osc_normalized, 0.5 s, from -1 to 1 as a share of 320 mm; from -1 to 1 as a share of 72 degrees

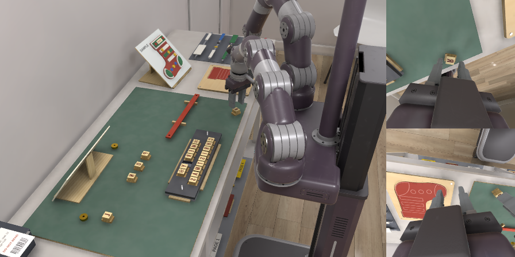R 273 -482 87, 0 -1 -100, -32 95 -1, 39. L 290 -310 64, 4 -4 -100, -60 -80 1, 39. Base. Camera 21 1082 991, 25 -76 -60, -95 -30 -2

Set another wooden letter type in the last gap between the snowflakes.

[0.001, 0.005, -0.001, 0.000, 0.000, 0.000, 0.18, 0.002, 0.007, -0.015, 0.000, 0.000, 0.000, 0.18, 0.000, 0.000, 0.000]
